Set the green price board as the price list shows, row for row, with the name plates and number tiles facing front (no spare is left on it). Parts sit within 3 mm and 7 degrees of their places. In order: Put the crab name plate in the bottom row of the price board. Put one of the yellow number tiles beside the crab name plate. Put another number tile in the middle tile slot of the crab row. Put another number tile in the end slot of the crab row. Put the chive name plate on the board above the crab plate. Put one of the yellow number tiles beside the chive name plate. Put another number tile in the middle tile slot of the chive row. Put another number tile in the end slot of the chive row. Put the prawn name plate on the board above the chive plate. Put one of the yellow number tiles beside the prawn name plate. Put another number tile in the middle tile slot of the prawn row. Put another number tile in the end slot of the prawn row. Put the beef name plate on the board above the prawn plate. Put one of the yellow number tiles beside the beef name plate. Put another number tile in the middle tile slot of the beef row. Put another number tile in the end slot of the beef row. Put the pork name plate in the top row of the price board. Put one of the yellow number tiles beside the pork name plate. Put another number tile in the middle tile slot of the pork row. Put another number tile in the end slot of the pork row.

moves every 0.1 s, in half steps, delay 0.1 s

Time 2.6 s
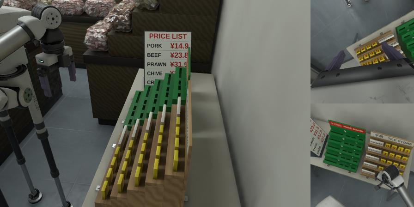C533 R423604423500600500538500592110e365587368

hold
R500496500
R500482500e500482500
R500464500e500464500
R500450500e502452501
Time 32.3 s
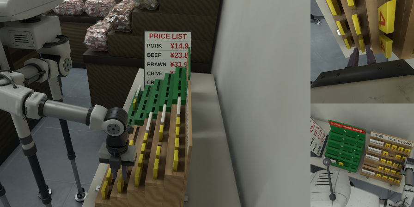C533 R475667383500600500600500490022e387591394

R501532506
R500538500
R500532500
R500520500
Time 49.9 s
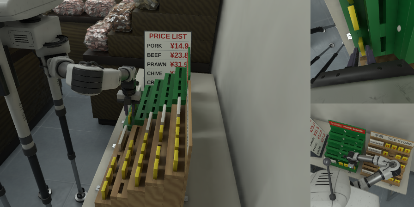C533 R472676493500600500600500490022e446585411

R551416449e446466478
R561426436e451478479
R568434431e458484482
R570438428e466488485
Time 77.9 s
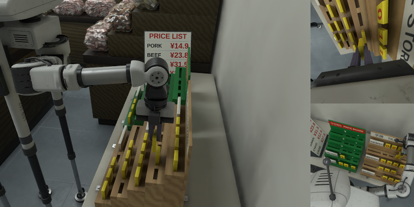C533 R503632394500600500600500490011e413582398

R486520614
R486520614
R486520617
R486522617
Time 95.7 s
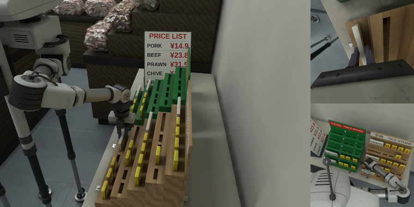C533 R468685456500600500600500490011e410592395

hold
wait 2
R500486500
R500472500
R500450500
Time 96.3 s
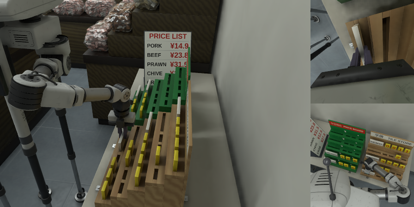C533 R467683456500600500600500490011e409590395

R500436500
R499426502
R500426503
R500440503
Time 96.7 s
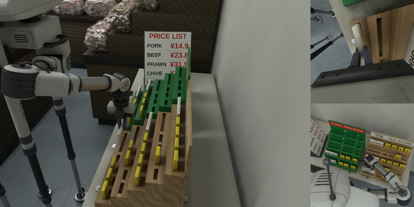C533 R467669456500600500600500490011e405582396

R500462500
R500482500
hold
hold
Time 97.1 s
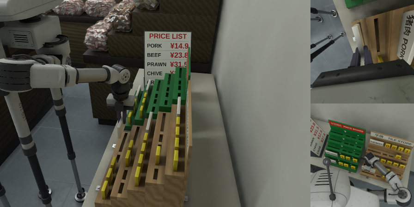C533 R467664456500600500600500490011e404579397

hold
R509492520
R518484545
R530478572
R536476590e601496524
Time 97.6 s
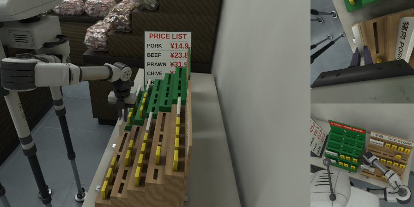C533 R470662462500600500600500490011e413578399

R543474600501500498500e614526524
R542474605e616528534
R542476605
R543476606
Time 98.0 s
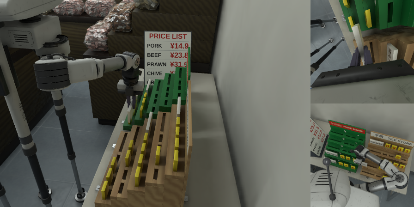C533 R477657479500600500600500490011e431581403

R543476606
R542476605
R542476605
R542476605
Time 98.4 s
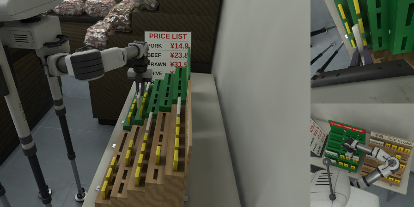C533 R485652501500600499600500490011e452578418

R542476605
R542476605503500500500
R542474605
R542476605
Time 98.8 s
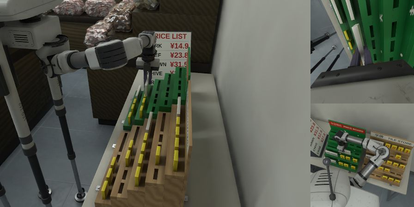C533 R495647525499600500600501490011e470576441

R542478605
R541486602
R539504595
R533528580
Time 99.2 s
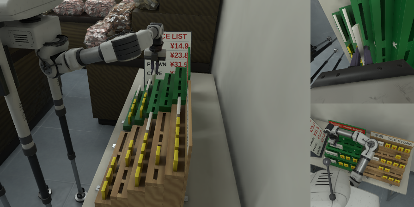C533 R503644543499600500599501490011e477577457

R523550549
R509558517
R502550501
R500534497
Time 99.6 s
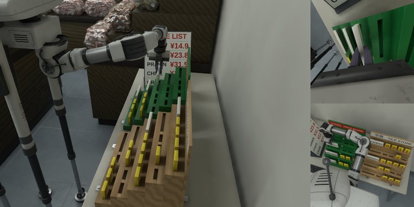C533 R507653554499600499599501490011e482583468

R500518500
R501508498
hold
hold
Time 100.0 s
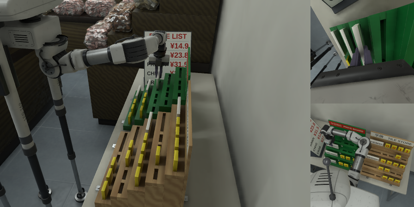C533 R507657554500600500600500490011e482585468

hold
R501504496
R502510491
R502510491
R502508497
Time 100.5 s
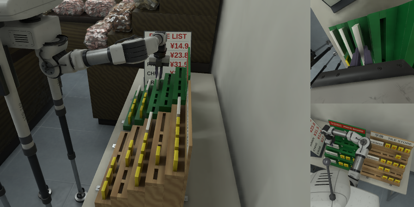C533 R507658553499600500600501490011e482585467

R501512498
R500518500
R500522500
R500524500
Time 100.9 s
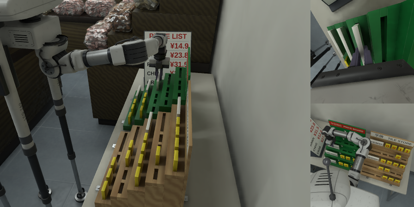C533 R508661553500600500600500490011e483587467

R500516500
hold
hold
R501502498501500498511
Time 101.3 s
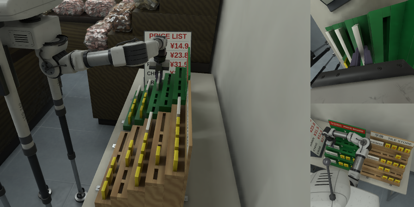C533 R507663553500600500600500490011e483588468

hold
hold
hold
hold
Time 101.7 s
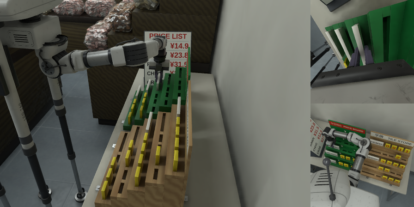C533 R508664553500600500600500490022e483588467

hold
R499494502
R500474500
R498450496
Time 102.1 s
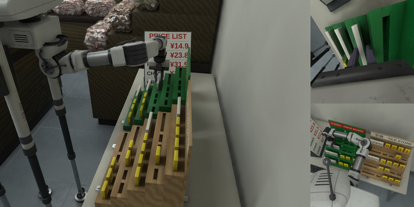C533 R508662553500600500600500490022e483587467

R496432473
R493428448
R492446417499500502500
R490470397
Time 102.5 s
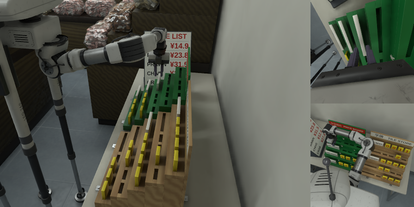C533 R507649544500600500600500490022e478579458

R489488386
R487496385
R487498385
R487500385
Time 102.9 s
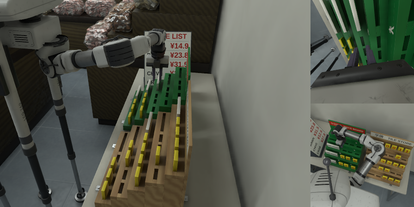C533 R504647520500600500600500490022e468578437

R488500383
R488500383
R488498383
R487498385
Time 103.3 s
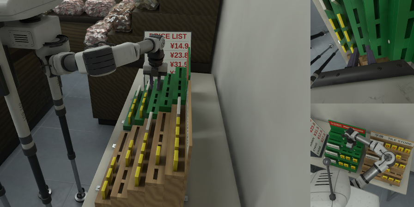C533 R502646500500600501600500490022e458578424

R487500385
R487500385
R490500384
R489498386497500500500
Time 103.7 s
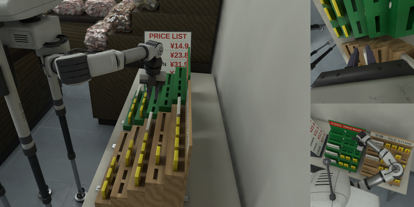C533 R499646473500600501600500490022e437580407

R487498385
R487498385
R488500383
R488500383
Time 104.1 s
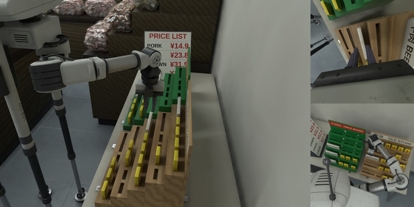C533 R497646450500600500600500490022e421582400

R487504388
R488508396
R491522421
R494534449
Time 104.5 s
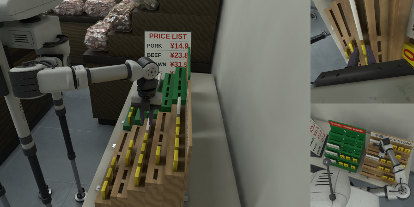C533 R495648429500600500600500490022e410585396

R499536476
R499528492
R500516500
R500508503
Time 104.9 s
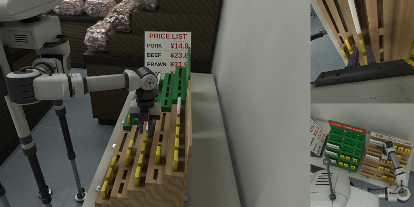C533 R494653426500600500600500490022e409588395

hold
hold
hold
R501508498
R501518498
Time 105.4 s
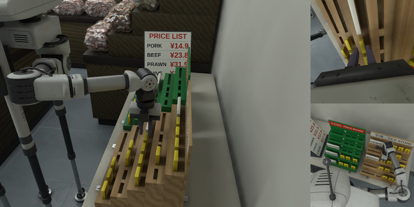C533 R495654426500600500600500490022e409588395

R501534498
R501544498
R500538500
R500522500
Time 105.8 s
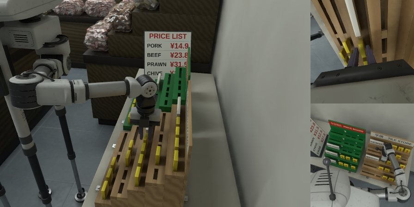C533 R495661426500600500600500490022e410591395

R500508500
hold
hold
R500500500500500500478
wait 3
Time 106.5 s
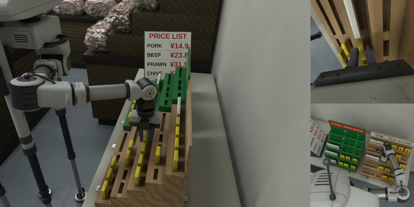C533 R495663426500600500600500490022e410593395

hold
hold
hold
hold
R500488500
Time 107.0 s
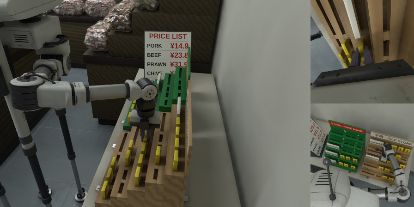C533 R495663426500600500600500490011e410593395

R500472500
R500450500
R500434500
R500426500
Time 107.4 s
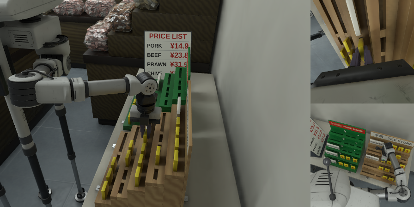C533 R495656426500600500600500490011e410590395

R499426502
R500442503
R502460501
R500482500
